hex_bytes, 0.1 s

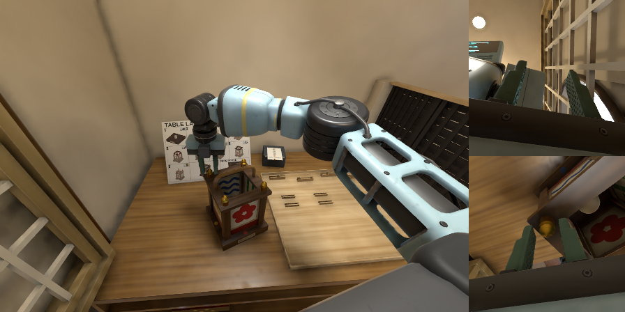R -83 369 452, 1 100 0, 100 -1 -4, 32. L -284 404 -73, -19 -88 44, -96 7 -26, 52. Base. Camera 1455, 0 57 82, 100 0 0

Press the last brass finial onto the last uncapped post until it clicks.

7F381B77F80080080090A80080080080080080087F800800800
